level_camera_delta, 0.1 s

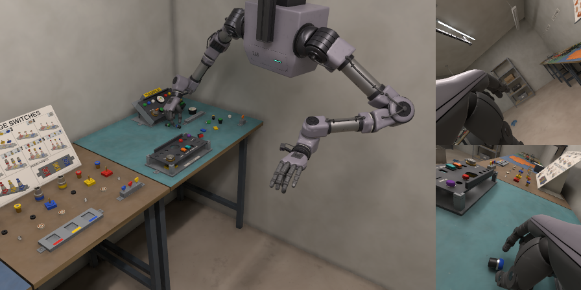R -216 950 1924, 20 97 -15, -65 2 -76, 20, tips 15 22 124, 23 71 126, 5 43 74, -11 40 66, -27 37 59. L 211 754 1054, -33 77 -55, 39 64 66, 96, tips 15 12 123, 26 -105 124, 5 -106 125, -16 -106 122, -40 -102 103. Base. Camera 981, 1 49 87, 100 -1 0

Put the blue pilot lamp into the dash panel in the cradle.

R500512500500500500497t500503500i500497500m500500500r500500499l500500500 L500500500 B500500500
